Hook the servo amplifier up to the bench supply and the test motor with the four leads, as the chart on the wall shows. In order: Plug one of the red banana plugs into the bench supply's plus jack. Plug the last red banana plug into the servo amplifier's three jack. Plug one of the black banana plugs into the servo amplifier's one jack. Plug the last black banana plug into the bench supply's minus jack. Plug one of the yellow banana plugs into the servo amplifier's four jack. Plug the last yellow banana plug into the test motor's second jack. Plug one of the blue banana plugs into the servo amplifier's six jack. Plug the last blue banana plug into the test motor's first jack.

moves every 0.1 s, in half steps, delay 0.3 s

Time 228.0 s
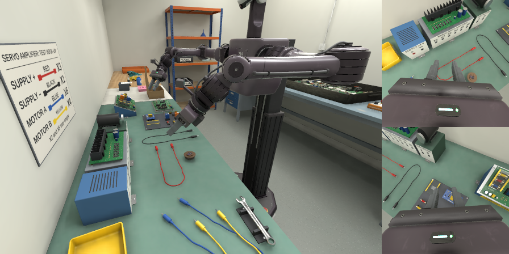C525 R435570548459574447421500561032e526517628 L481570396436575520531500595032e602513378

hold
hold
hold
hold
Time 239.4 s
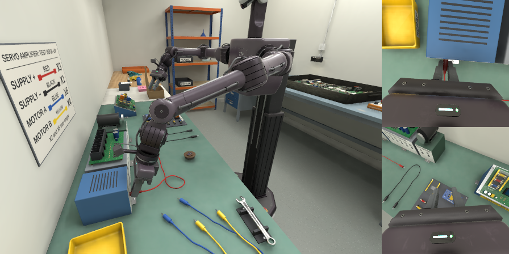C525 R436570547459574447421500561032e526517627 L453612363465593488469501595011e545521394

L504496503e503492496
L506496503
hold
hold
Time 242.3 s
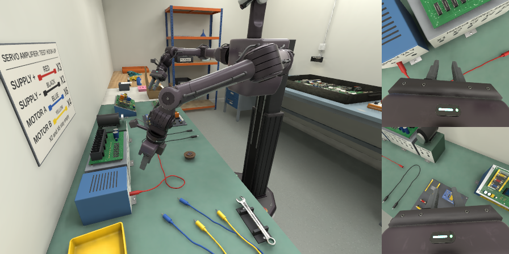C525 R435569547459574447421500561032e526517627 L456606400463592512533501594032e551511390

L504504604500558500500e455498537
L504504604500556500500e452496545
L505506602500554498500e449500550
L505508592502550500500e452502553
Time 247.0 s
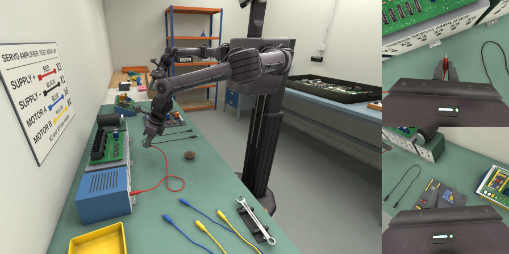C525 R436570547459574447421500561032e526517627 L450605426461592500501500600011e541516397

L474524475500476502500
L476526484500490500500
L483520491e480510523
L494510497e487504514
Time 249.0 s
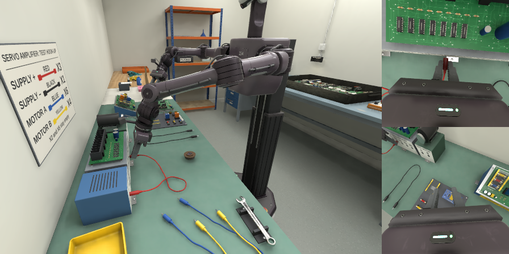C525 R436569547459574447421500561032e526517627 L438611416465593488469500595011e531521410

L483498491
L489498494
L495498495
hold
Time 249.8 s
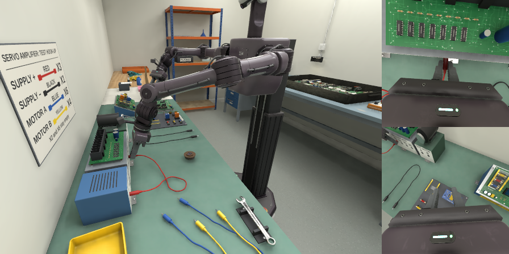C525 R436570547459574447421500561032e526517627 L437611416464593488469500595011e531522410

L504498501
L506498501
hold
hold
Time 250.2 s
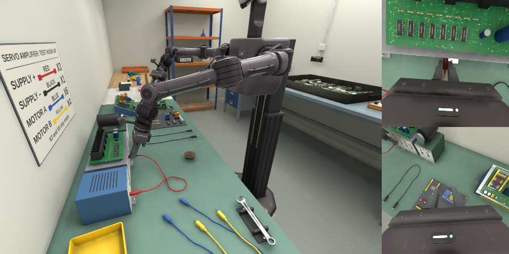C525 R435570547459574447421500561032e526517627 L437612416463592488469500595011e531522409

L506498501500500500516
hold
hold
hold
hold
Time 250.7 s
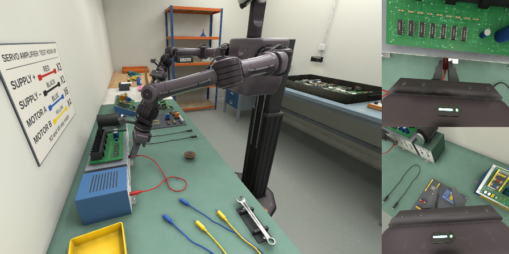C525 R435570547459574447421500561032e526517627 L437612416463592487468500595011e532522408

hold
hold
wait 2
L503498496
L504492499
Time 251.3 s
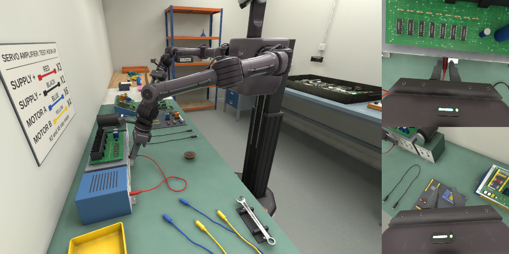C525 R436570547459574447421500561032e526517627 L437612416463592488469500595027e532521408

L510482502500502500500
L520472512500510500500
L532468528500522500500
L539476545500538500504e521478473
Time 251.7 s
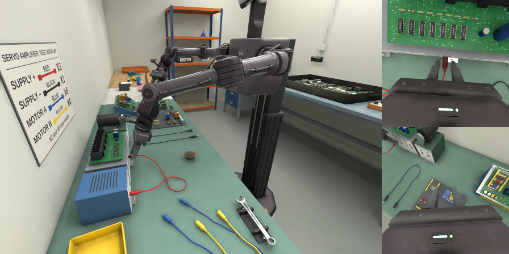C525 R435570547459574447421500561032e526517627 L438610417463592488469500595027e533520407

L541490560502552500500e520484477
L543500566500560500500e518492481
L543502568500562500500e515490486
L545504569500562500500
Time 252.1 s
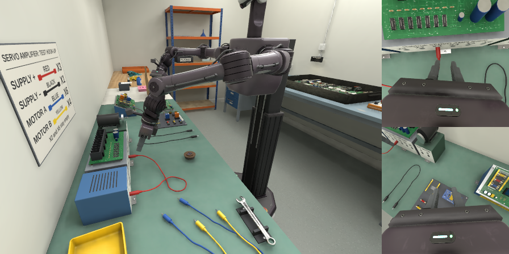C525 R436570547459574447421500561032e526517627 L445605426461592499496500600027e538516400

L547504571500564498500
L545500571502564498500
L547502567502562500500
L547504567500562500500e488490512
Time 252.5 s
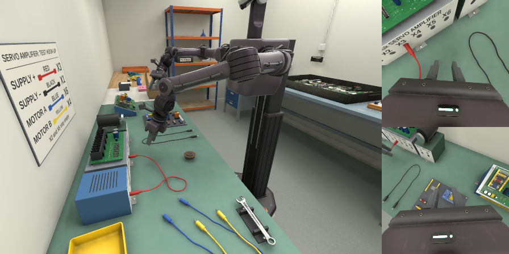C525 R435570547459574447421500561032e526518627 L455606442465592517544500590031e541514398

L547504567500564500500e483486515
L549502567500564500500e481488519
L550504565500562500500e478492525
L550502565500562500500e472490532
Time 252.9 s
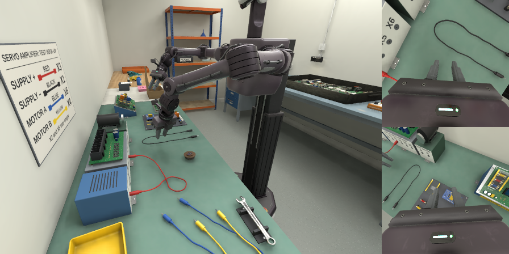C525 R436569547459574447421500561032e526517627 L465607458477592532581500558031e540512399

L550502563500562500500e469492539
L550502563502562500500e468488543
L550504563500564498500
L548500563500564500500
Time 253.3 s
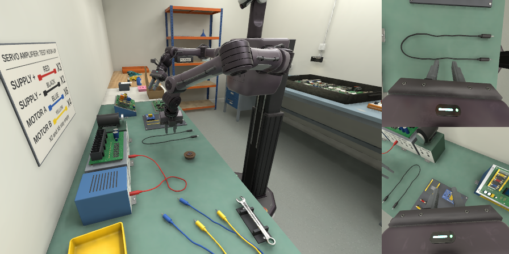C525 R435569547459574447421500561032e526517627 L476608473495592538599500513031e534509405

L550502561500562500500
L551502559500562500500
L549502559500562500500
L545506554500558500500
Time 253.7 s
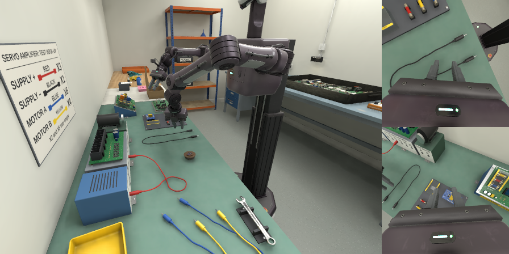C525 R435570547459574447421500561032e526517627 L486609487514592536594500465031e527506417

L541512548500552500500
L530516536500538500500e483494564
L517516519500522500500e489502541
L509510506e494506521
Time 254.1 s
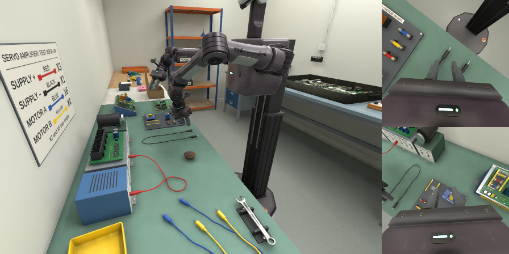C525 R436570547459574447421500561032e526517627 L496610499529592526569499427031e521504433

L506504501502502500500e497506506
L502500498
hold
hold
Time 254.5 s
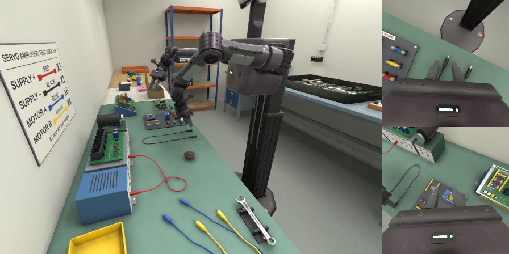C525 R436570547459574447421500561032e526517627 L498613502531592524561500420031e520504438

L502512498500496500500
L503528494
L503538494500496500500
L503538496
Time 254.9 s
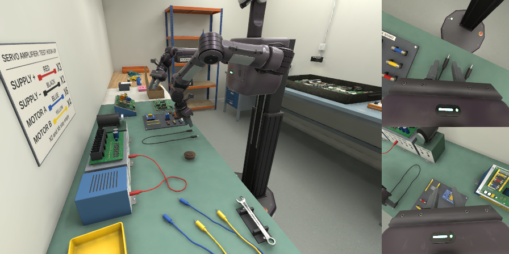C525 R436570547459574447421500561032e526517627 L498614502531592524562500421031e520505438

L503528496500498502500
L502514498
L502504498
hold
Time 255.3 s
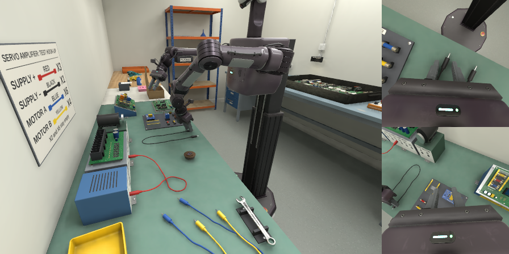C525 R435570547459574447421500561032e526517627 L498622501531592525563500422031e519511438

L502500500500500500468
hold
hold
hold
L504500499
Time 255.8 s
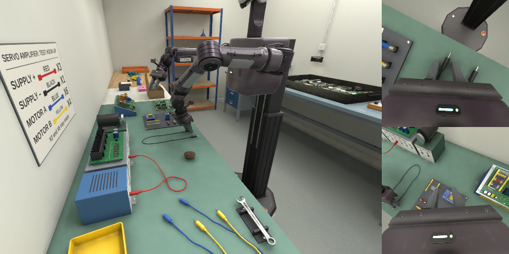C525 R436570547459574447421500561032e526517627 L498623501530592524563500423031e519511438

hold
hold
hold
L504486499
L503470496500498500500
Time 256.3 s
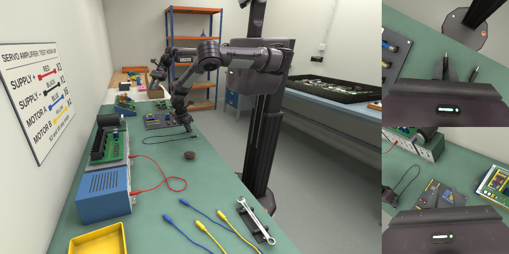C525 R436570547459574447421500561032e526517627 L498623501530592525563500423011e519511438

L496448487500490500500
L492436474500480500500
L483446455500464500500
L476466439500450498500e529490426
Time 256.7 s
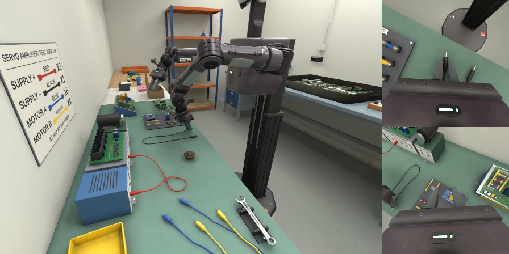C525 R435570547459574447421500561032e526517627 L498617500529592525566500425011e520507435

L472484428500442498500e533504425
L468492426500440500500e537510425
L468496426500438502500e543512426
L468496426500438500500e544514434
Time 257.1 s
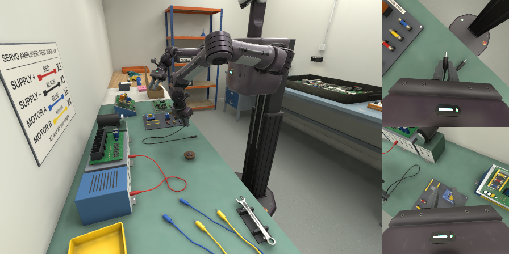C525 R436570547459574447421500561032e526517627 L492608488519592534588499453011e527504418

L468496424500440500500e542514444
L469496422500440500500e543512449
L469496422500438500500e542512454
L467494421500438500500
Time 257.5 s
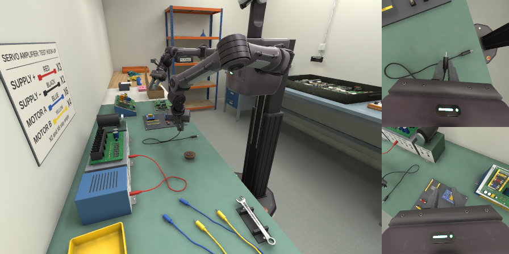C525 R436569547459574447421500561032e526517627 L485608471501592539600499499011e537506403

L467494419500438502500
L469496418498438502500
L469496420500438500500
L469496420500440500500e521506485
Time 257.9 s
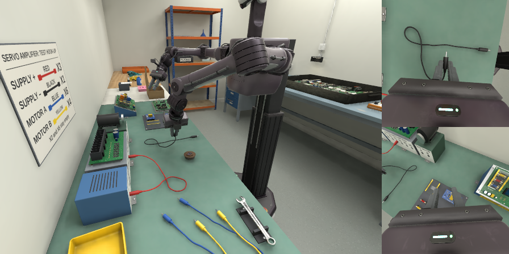C525 R436570547459574447421500561032e526517627 L477607453483592535589500545011e547509393

L469494418500440500500e516502489
L469494418500438500500e514506490
L471496418500438502500e507510495
L474498416498438500500e502508498
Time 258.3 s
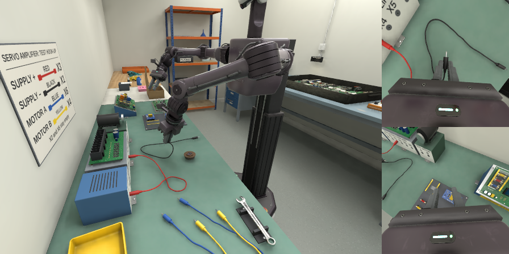C525 R436570547459574447421500561032e526517627 L469606435469592523558499581011e553511389

L472494416500438500500e491506505
L471494418500440500500e486508508
L473498420498442500500e480508513
L474504427498446500500e473510518
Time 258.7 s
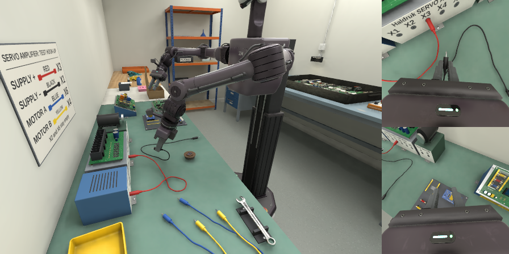C525 R436570547459574447421500561032e526517627 L463605417462592506513499599011e554512388

L467514442500460502500e466512523
L467526458500476502500
L473526477500488500500
L481520491
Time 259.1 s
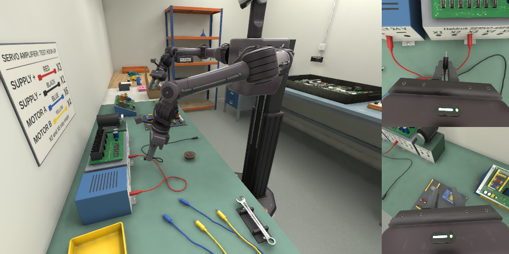C525 R436570547459574447421500561032e526517627 L455607401463592490474500597011e549514391

L492510497
hold
hold
hold
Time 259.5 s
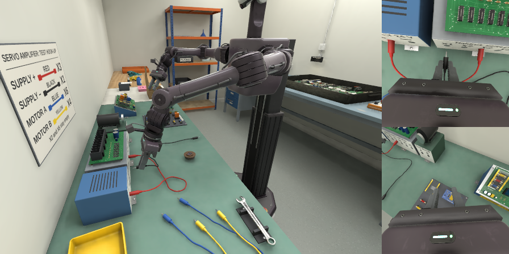C525 R435570547459574447421500561032e526517627 L450612397463592488469500595011e545518394

L491498494
L479496490498500502500
L481496493
L489498496
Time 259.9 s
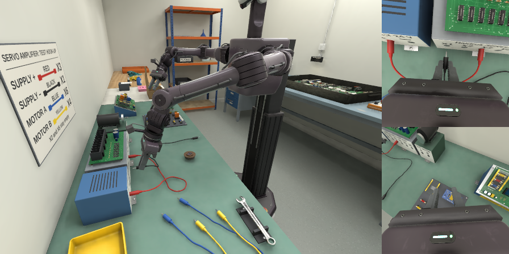C525 R436569547459574447421500561032e526517627 L450611397463592488469500595011e544518395

L487498494
L483496493
L483496493
L479496492
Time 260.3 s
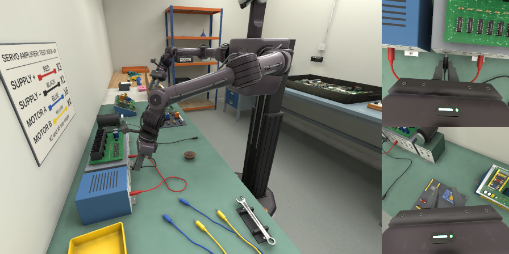C525 R436570547459574447421500561032e526517627 L446612396463592488469500595011e541519398

L479496490
L477496490
hold
hold
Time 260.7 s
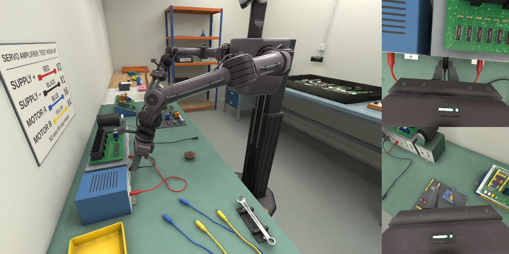C525 R436569547459574447421500561032e526517627 L444611395465593488469500595011e538520401

L485496491
L491496494
L491496494
L491496494
